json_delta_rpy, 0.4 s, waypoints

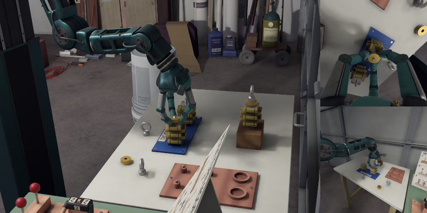R 522 18 91, 0 0 -100, -98 -20 0, 26, tips 0 -21 153, 19 11 153, -18 10 153. Base. Camera 1071 -977 647, -47 78 -42, 87 49 -5

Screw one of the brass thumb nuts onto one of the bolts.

{"arm": {"position": {"x": -0.9, "y": -0.5, "z": -0.4}, "rotation": {"roll": 0.0, "pitch": 0.6, "yaw": 31.0}, "grip": 0.22, "thumb": {"thumb_x": 0.0, "thumb_y": -2.7, "thumb_z": -0.1}, "index": {"index_x": 2.4, "index_y": 1.2, "index_z": -0.1}, "middle": {"middle_x": -3.7, "middle_y": 2.4, "middle_z": -0.7}}}
